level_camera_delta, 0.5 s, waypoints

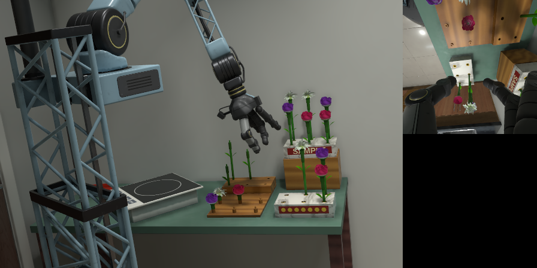R 145 431 1725, 29 95 -9, 45 -5 89, 59, tips 0 -42 176, 30 123 159, 0 40 178, -30 122 159. Camera 666, -3 21 98, 99 13 0

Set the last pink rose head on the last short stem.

R454529519499435505501t500500500i500502498m500500500r500503497
